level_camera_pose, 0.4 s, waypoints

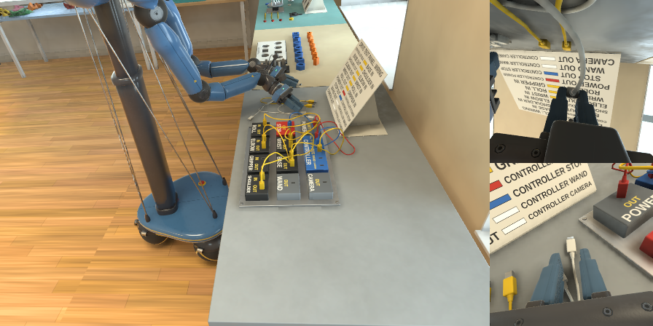R 176 758 1403, 71 50 -49, -57 0 -82, 25. L 178 717 1573, 87 33 -37, 42 -9 90, 15. Base. Camera 807, -6 60 80, 100 9 0
R544690601571550451443500418025 L545679643587533463542491590015 B500500500

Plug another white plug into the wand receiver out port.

R555696594571551451443500418025 L545679643587533463542491590000
